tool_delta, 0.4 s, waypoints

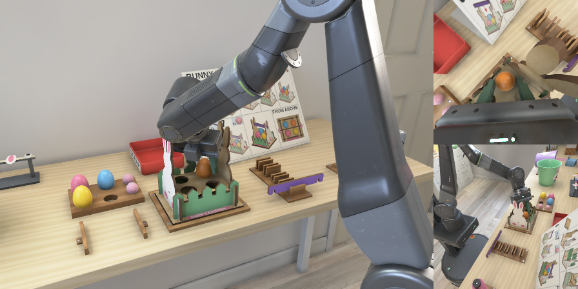R -29 405 785, 14 90 41, 95 0 -31, 48. Base. Camera 1269, 0 40 92, 100 -1 0

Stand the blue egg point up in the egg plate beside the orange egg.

R492523458 B500500500
